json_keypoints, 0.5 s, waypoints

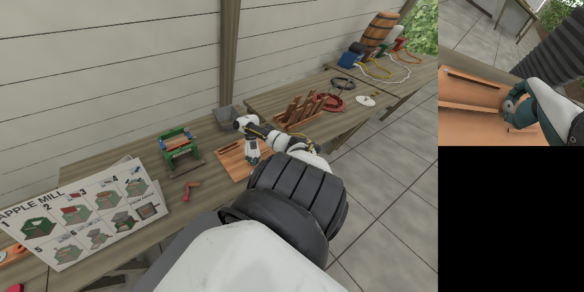R 187 -540 785, 0 0 -100, -76 65 0, 21, tips 15 28 124, 23 65 125, 6 63 125, -10 40 59, -21 40 53. Base. Head -50 51. Camera 43 -65 1495, 39 -48 -79, -77 -64 1
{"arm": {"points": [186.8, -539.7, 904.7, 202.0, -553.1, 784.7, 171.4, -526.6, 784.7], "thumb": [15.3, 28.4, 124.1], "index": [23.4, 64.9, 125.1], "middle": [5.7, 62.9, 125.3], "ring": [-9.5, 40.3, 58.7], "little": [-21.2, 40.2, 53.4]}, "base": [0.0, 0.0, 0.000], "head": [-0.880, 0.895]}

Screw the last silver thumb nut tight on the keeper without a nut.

{"arm": {"points": [188.4, -538.3, 916.6, 197.9, -546.7, 796.6, 178.7, -530.0, 796.6], "thumb": [15.9, 45.4, 119.2], "index": [22.5, 56.9, 123.1], "middle": [5.7, 53.9, 121.3], "ring": [-10.5, 41.8, 55.9], "little": [-21.5, 42.1, 50.8]}, "base": [0.0, 0.1, 0.000], "head": [-0.878, 0.894]}
